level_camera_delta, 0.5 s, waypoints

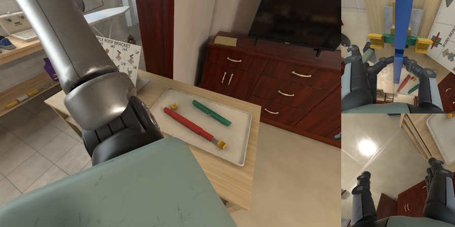R 493 305 135, 0 100 0, -42 0 91, 126, tips 0 -75 145, 23 74 147, 0 74 147, -23 74 147. L -395 372 616, 8 99 -12, 47 7 88, 13, tips 0 17 143, 23 -89 140, 0 -14 145, -23 -78 145. Base. Head 65 48. Camera 599, 0 75 67, 100 0 0

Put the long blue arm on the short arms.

R500500500 L500509497500500500487t500474486i500499499m500536477r500500500 B500500500
